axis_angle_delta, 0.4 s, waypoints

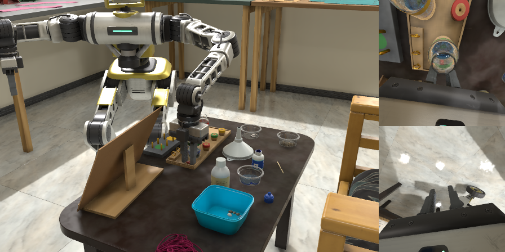R 361 -339 173, 1 -1 -100, -86 -51 0, 30. L 549 282 20, 1 -1 -100, 48 88 0, 20. Base. Camera 1608 360 586, -92 -7 -39, -7 100 -1

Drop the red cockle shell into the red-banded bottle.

right position: 0.0 0.0 0.0
left position: 0.0 0.0 -0.1; rotation: 0.14 0.13 0.98 0.1; gripper: 1.4
base: 0.0 0.0 0.0
